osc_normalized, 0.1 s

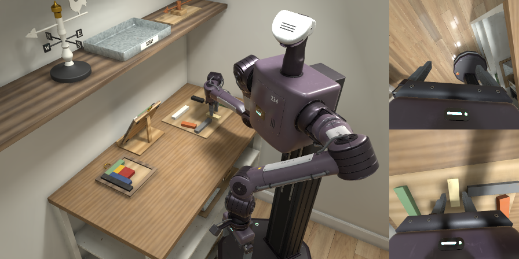R 15 -587 51, 0 1 -100, 88 48 0, 39. L 424 286 175, 0 0 -100, 0 -100 0, 110. Base. Camera 845 831 1152, -36 -72 -60, -89 45 0

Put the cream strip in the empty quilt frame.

[0.003, -0.001, -0.017, 0.000, 0.000, 0.000, 0.29, 0.000, 0.000, 0.000, 0.000, 0.000, 0.000, -1.00, 0.000, 0.000, 0.000]
